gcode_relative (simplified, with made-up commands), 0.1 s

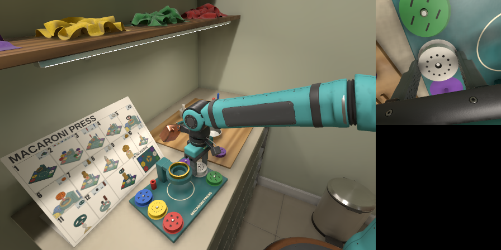R 561 -84 38, 0 0 -100, 23 97 0, 54. Camera 337 404 559, 41 -75 -52, -89 -46 -4

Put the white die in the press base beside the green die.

G91 G1 X0.0 Y0.0 Z0.0 A0.0 B0.0 C0.0 S44.6
